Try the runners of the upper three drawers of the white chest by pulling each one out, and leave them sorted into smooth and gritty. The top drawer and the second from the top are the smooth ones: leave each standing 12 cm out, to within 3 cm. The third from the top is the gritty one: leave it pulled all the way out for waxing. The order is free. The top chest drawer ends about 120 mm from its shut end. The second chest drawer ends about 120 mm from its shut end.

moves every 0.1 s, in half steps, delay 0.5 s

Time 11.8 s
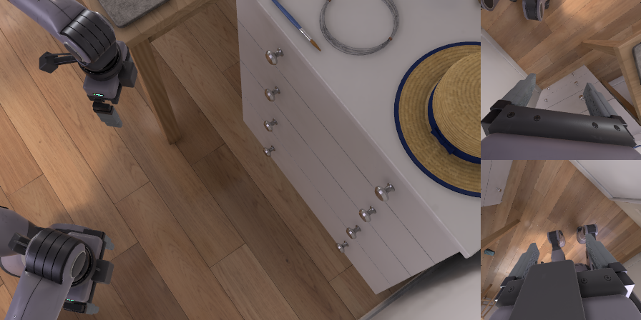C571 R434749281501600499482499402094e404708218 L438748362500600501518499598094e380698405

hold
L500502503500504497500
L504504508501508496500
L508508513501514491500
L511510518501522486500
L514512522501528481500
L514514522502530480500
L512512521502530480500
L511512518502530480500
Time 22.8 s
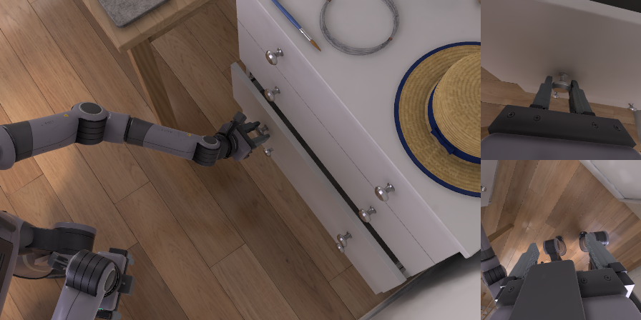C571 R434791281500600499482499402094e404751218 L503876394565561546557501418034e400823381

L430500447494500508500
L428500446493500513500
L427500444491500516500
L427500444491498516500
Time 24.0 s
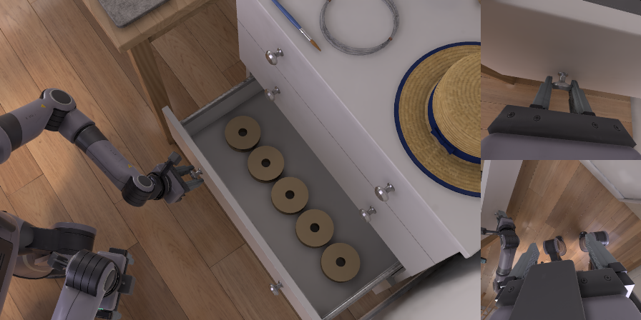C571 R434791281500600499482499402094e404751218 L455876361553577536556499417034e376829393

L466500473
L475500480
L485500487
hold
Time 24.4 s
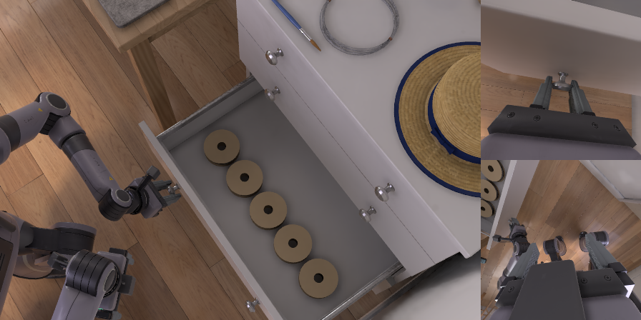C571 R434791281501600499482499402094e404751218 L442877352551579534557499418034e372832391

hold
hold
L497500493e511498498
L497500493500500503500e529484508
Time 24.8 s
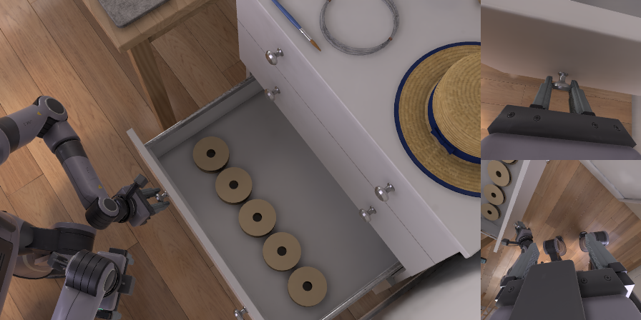C571 R434791281501600499482499402094e404751218 L437877348550579534557500418034e371833390

Le543474516
L500498493e548470515
Le546470511
Le545468510
L500498493500500500500e543470506
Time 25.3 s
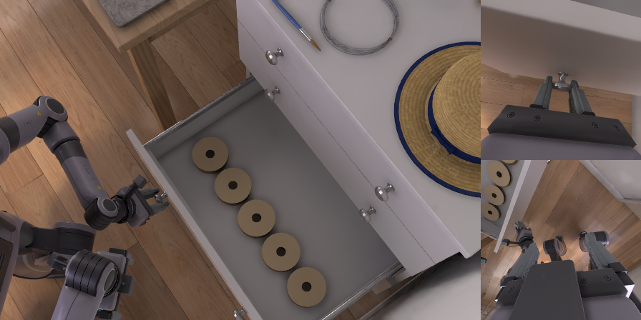C571 R434791281501600499482499402094e404751218 L437877348550579534557500418034e373831391

Le538474503
L497496490
L492496487
L489496485
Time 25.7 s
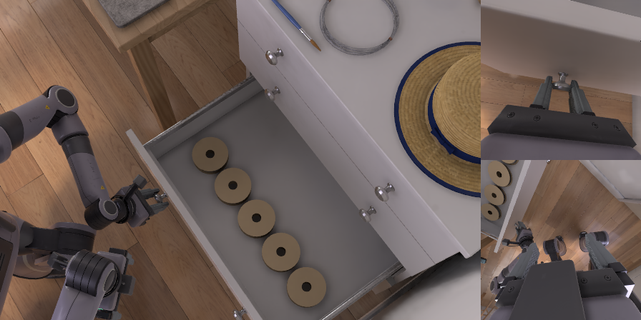C571 R434791281501600499482499402094e404751218 L436877348550580534557500418034e380826394

L487496483
L489496485
L489496485
L489496485
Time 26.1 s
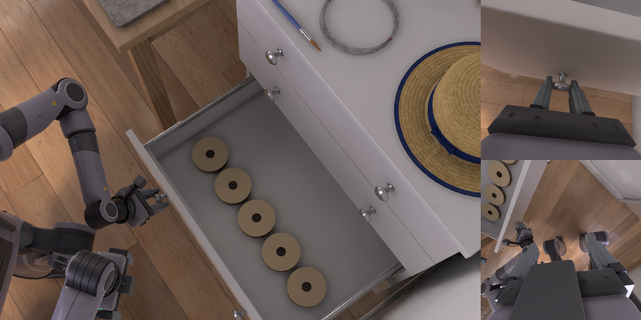C571 R434791281501600499482499402094e404751218 L436877348550579535557500418034e386821396

L489496485
L487496483
L487496483
L487496483
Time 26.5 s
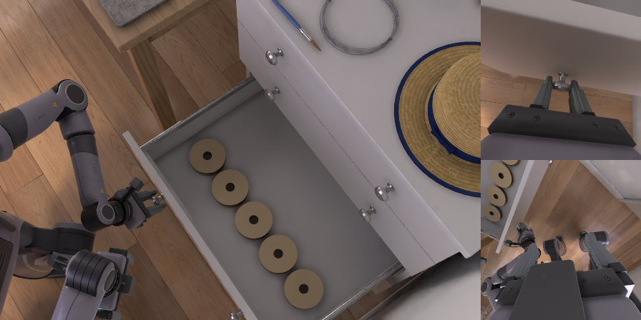C571 R434791281501600499482499402094e404751218 L434877347550579535557500418034e386822395

L482496480
L479496478
L500500500500500500500
hold
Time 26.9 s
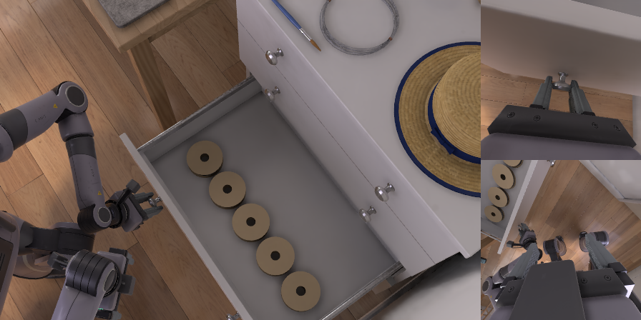C571 R434791281501600499482499402094e404751218 L432877345550579535557500418034e386823394

hold
hold
hold
hold
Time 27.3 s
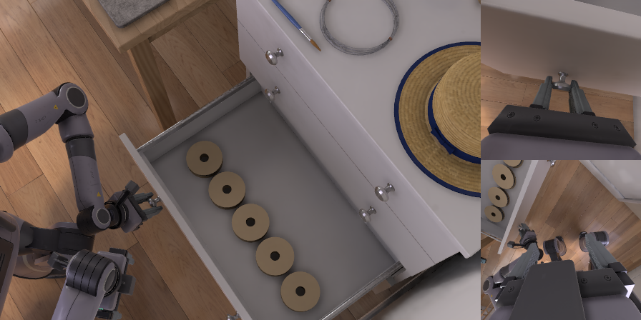C571 R434791281500600499482499402094e404751218 L432877346551578536557501418034e386823394

L500500500499500502531
hold
L500500500500500500500
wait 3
L498498499
L494490495
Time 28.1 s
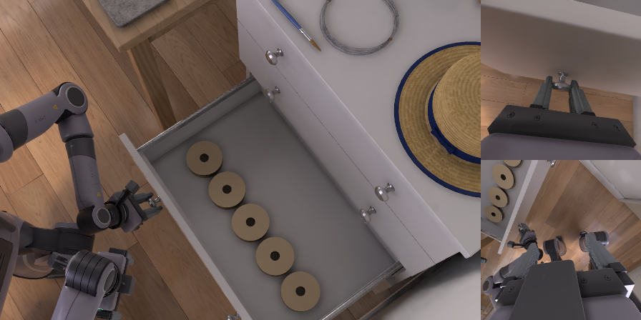C571 R434791281501600499482499402094e404751218 L432877345550579536557501418034e386823394

L489484492
L487482491
L489484492
L494492495
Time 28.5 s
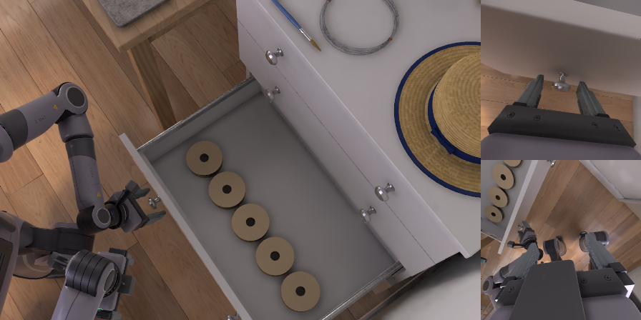C571 R434791281501600499482499402094e404751218 L432877346550579536557501418065e386823394

hold
hold
hold
R500496500 L500496500
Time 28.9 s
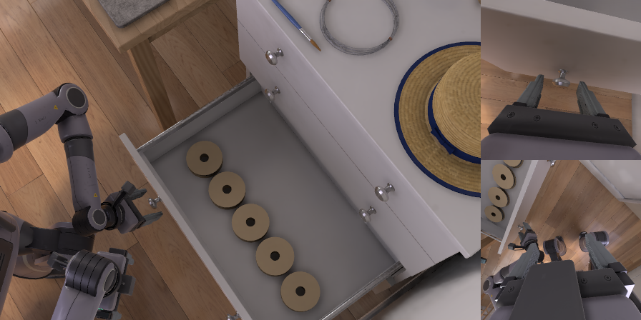C571 R434791281501600499482499402094e404751218 L430874344550579536557501418065e386823394

R500486500e500486500 L500484500e500486500
R500470500e500470500 L500470500e500470500
R500458500e500460500 L500460500e500460500
R500450500e499454502 L500452500e502456501
R500452500e499454502 L500450500e502456501
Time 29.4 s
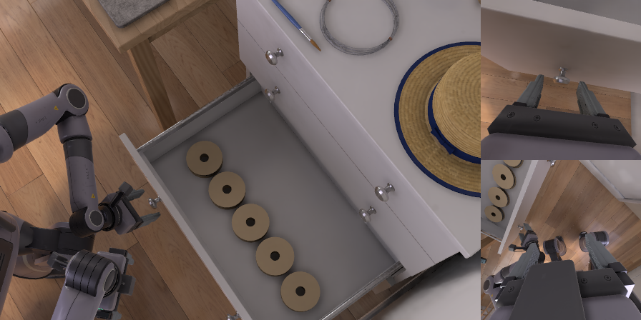C571 R434791281501600499482499402094e404751218 L429873343550579536557501418065e386823393

R500454500e499456502 L500454500e500456500
R500460500e500458500 L500458500e500458500
R499460502e500460500 L500460500e500458500
R500458500e500460500 L500458500e500458500
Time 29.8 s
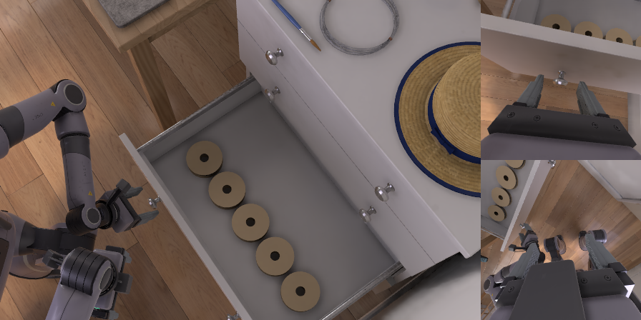C571 R434782281501600499482499402094e404742218 L429864343550579536557501418065e386815394

R500458500e500458500 L500458500e499458502
R500460500e500458500 L500460500e499458502
R500460500e500458500 L500460500e499458502
R500460500e500460500 L500460500e500458500
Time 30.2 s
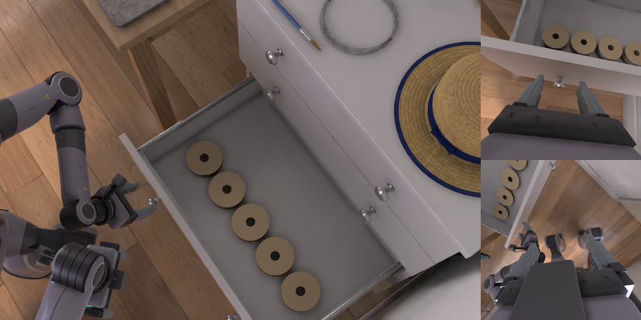C571 R434774281501600499482499402094e404735218 L429855343550579536557501418065e386808394

R500468500e501464498 L500468500e498460499
R500482500e502476497 L500482500e497472500
hold
hold
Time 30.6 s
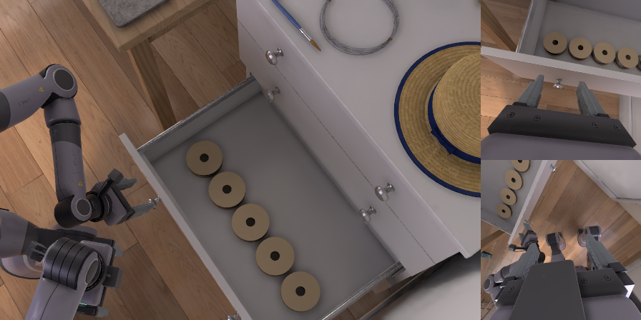C571 R434765281501600499482499402094e404726218 L429846343550579536557501418065e386799394

hold
hold
hold
L515494511501500498500
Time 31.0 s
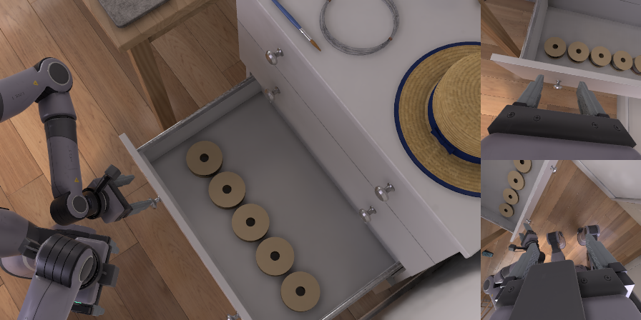C571 R434759281501600499482500402094e404718218 L429841343550579536557501418065e386791393

L531488522504500495500
L549480535507500490500
L566474545509500487500
L579470555509500484500
L584468558509500484500
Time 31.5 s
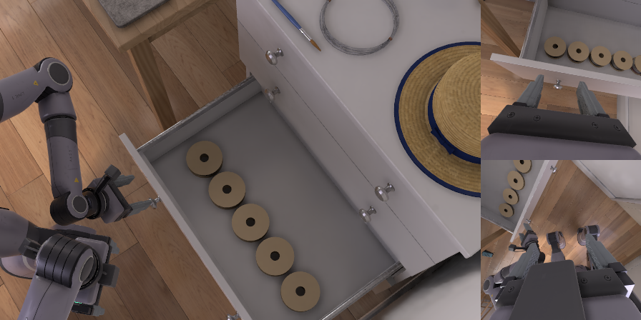C571 R434759281501600499482499402094e404719218 L429841343550579536557501418065e386791393

L585466559511500485500
L585464559512500484500
L585464559509500484500
L587466558508500486500
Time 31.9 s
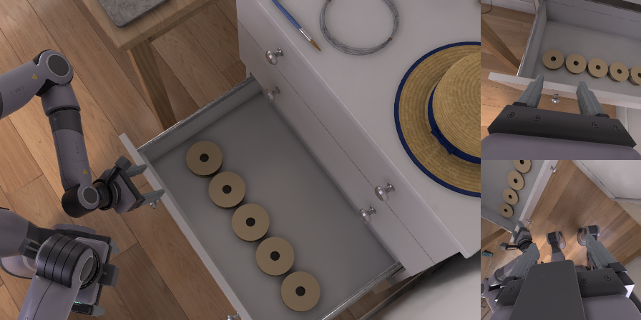C571 R434759281501600499482499402094e404718218 L439837351555573539557501418065e388786397

L585466557509500487500
L584464558511500485500
L584464558508502486500
L579468555508502486500
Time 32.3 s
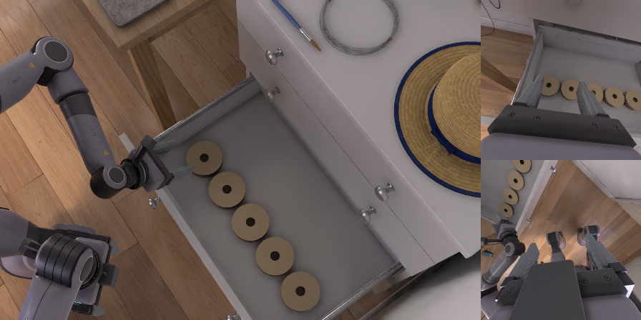C571 R434759281501600499482499402094e404718218 L458830363563563545557501418065e390780400

L569472545508500489500
L553478533506500492500
L534486522
L519492511502500497500
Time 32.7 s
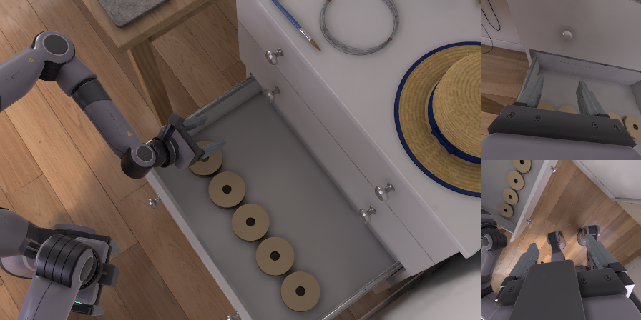C571 R434759281501600499482499402094e404718218 L477822376569553549557500418065e392776401

hold
hold
hold
L510506507
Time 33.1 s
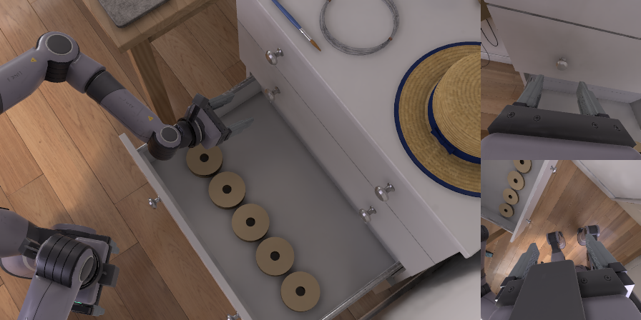C571 R434759281501600499482499402094e404718218 L492816387574544551557500418065e396775399

L519512514
L532520521
L538524525
L540526527
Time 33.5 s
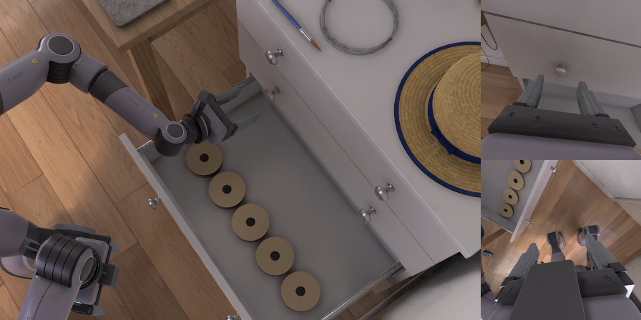C571 R434759281501600499482499402094e404718218 L495815388574542552557500418065e396775399

L537522524
L532520523
L529518521
L525514516
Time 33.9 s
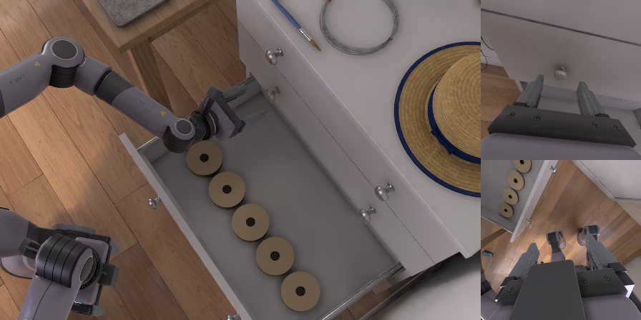C571 R434759281501600499482499402094e404718218 L500818392574542552557500418065e398776397

L519510514
L510506507
L503502502
hold
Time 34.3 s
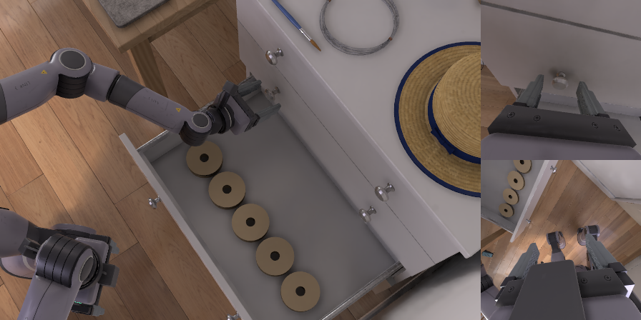C571 R434759281501600499482499402094e404718218 L508823397574542552557500418065e402778392

L500500500500500500460
L500500500500500500460
L500500500500500500460
hold
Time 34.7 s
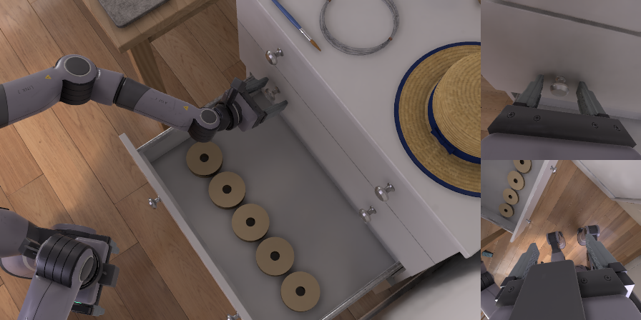C571 R434759281501600499482499402094e404718218 L512825400574542552557500418065e405779388

hold
L500500500500500500460
L502500494498502499490
L502500494498502499490
L502500494498502499490
hold
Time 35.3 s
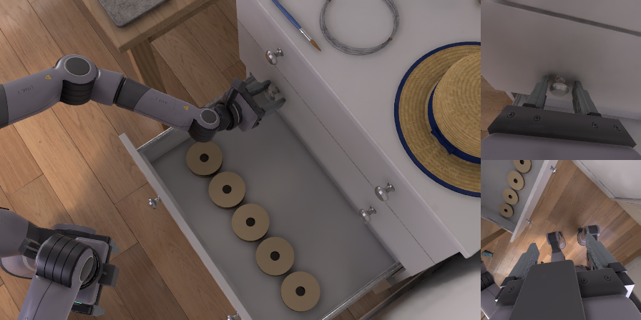C571 R434759281501600499482499402094e404718218 L511825400574542552558501418035e405779388

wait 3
L494500488
L483498483
L468498472
L457498464
L447498457
L444498454
L442498453
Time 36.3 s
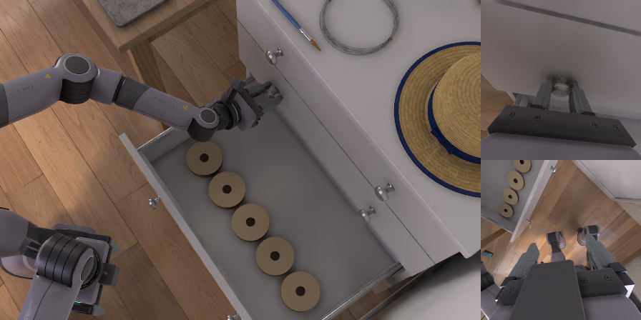C571 R434759281500600499482499402094e404718218 L511825400574542552557501418034e404779389

L442498453500500500500
L449498458
L457498464
L468498472
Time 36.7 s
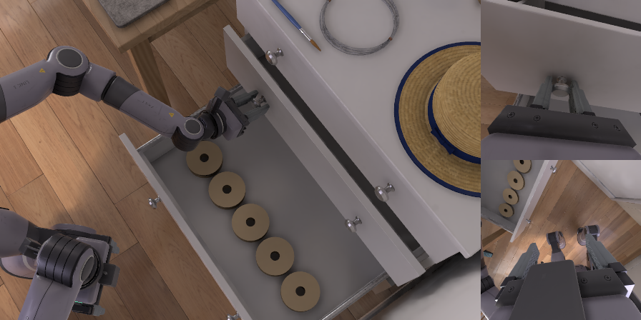C571 R434759281500600499482499402094e404718218 L501825393575542552557500418034e400779393

L478498479
L488498486
L493498490
hold
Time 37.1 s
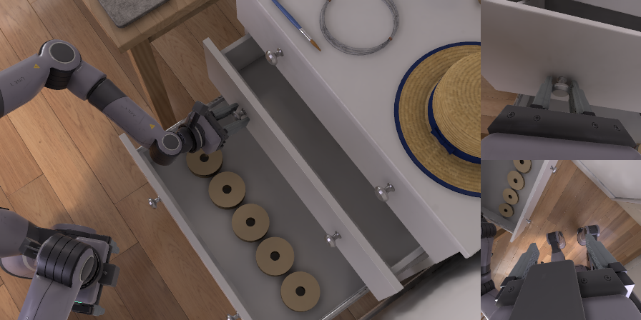C571 R434759281500600499482499402094e404718218 L490825385575542552557500418034e395779397

hold
L500498500
hold
hold
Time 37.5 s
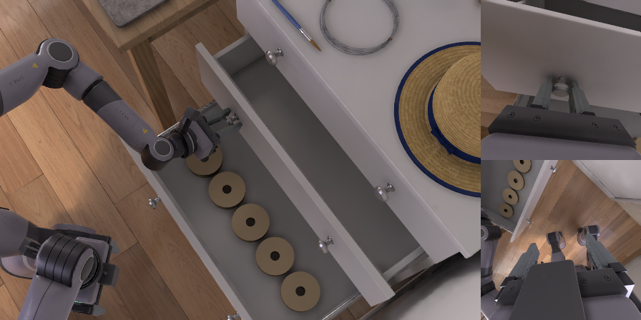C571 R434759281501600499482499402094e404718218 L487825383575542552557500418034e393779398

hold
L500498500500500500531
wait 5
L494498495
L482490484
L473478476
L472460477
L477440484501500498500
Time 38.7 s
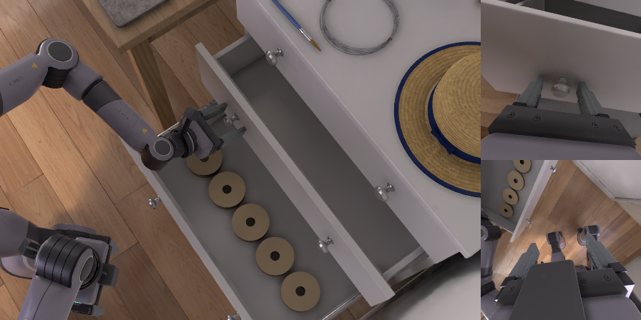C571 R434759281501600499482499402094e404718218 L487825383575542552557500418065e393779398

L489420492502500497500
L497406498504500495500
L500398500504500495500
L505394504505498494500
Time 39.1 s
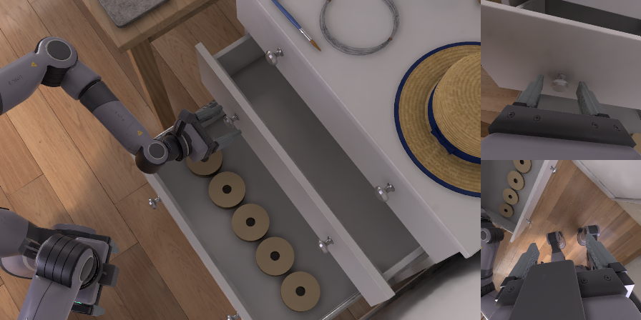C571 R434759281501600499482499402094e404718218 L483822380575542551557500418065e392779399

L515396511505498494500
L526406519504500495500
L540416529
L549434535
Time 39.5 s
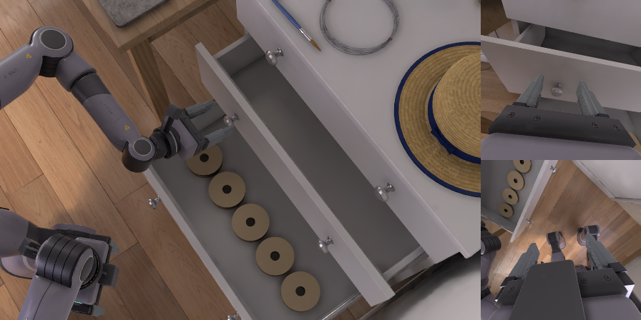C571 R434759281501600499482499402094e404718218 L480803378576539552557500417065e392771403

L545454533
L536470526
L523482516498500499500
L511490508
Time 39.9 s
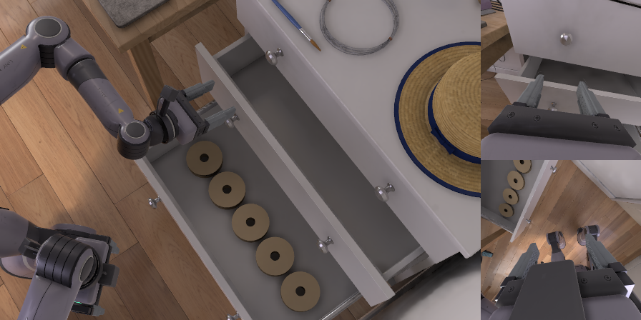C571 R434759281501600499482499402094e404718218 L483783380577535554557500418065e394767404

hold
hold
hold
L510504507
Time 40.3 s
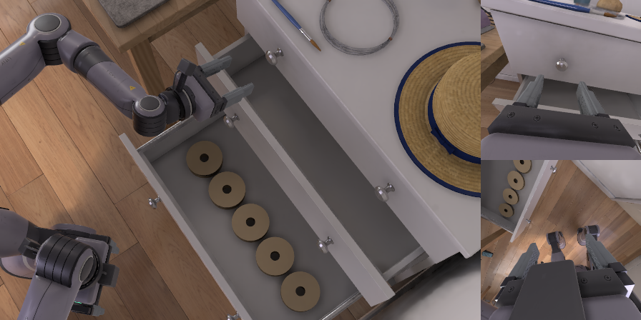C571 R434759281501600499482499402094e404718218 L493772387577534554557501418065e397764404

L522510514
L534516522
L540518527
L540518529
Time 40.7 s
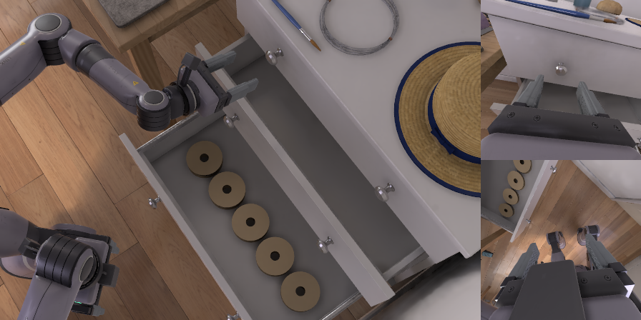C571 R434759281501600499482499402094e404718218 L494771388577534554557500418065e397763403

L537516527
L534516525
L532514521
L527512517
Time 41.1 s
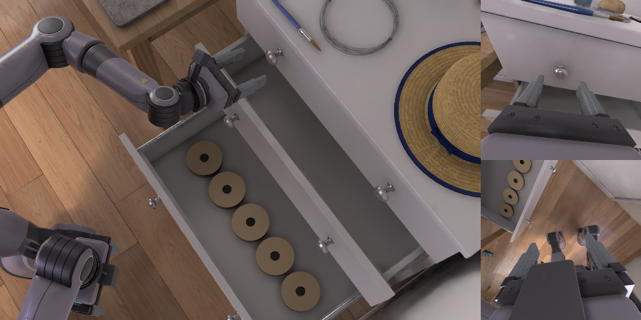C571 R434759281501600499482499402094e404718218 L501774392577534554557500418065e399764402

L519508514
L510506507
hold
hold
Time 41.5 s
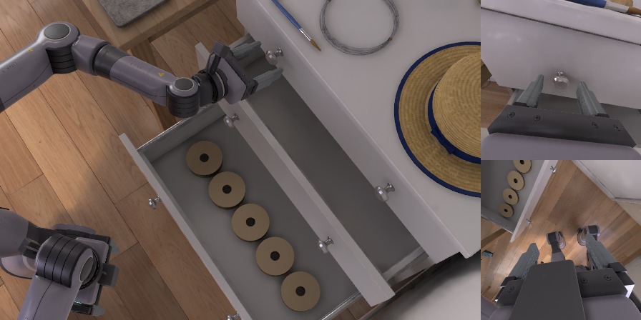C571 R434759281501600499482499402094e404718218 L508777397577534554557500418065e401765400

L500500500500500500460
L500500500500500500460
L500500500500500500460
L500500500500500500460
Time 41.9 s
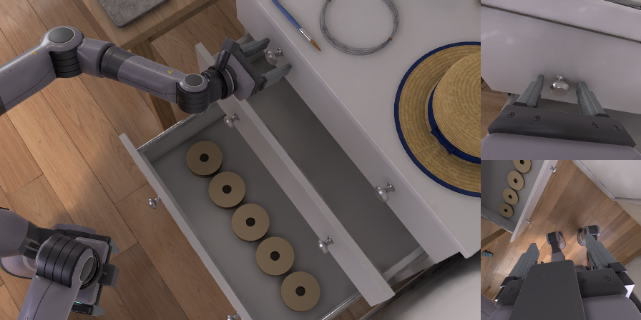C571 R434759281501600499482499402094e404718218 L511778400577534554557500418065e403766398

L502500497500502500490
L502500497500502500490
L502500497500502500490
hold
hold
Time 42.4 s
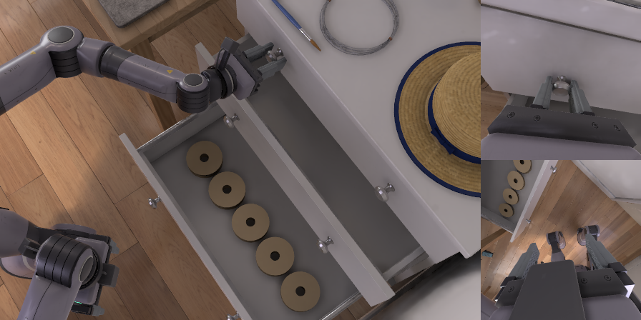C571 R434759281501600499482499402094e404718218 L511778400577534554557500418034e403766398

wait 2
L494500491
L483500485
L467500474
L454500464
L443500456
L441498455
L441498455
L443498456
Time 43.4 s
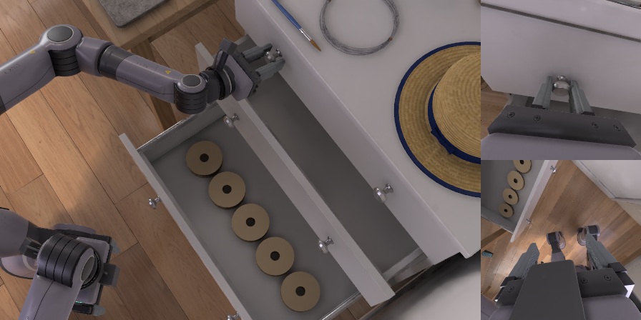C571 R434759281500600499482499402094e404718218 L510778399577534554557500418034e402766398

L448498460
L456498465
L467498474
L475498480
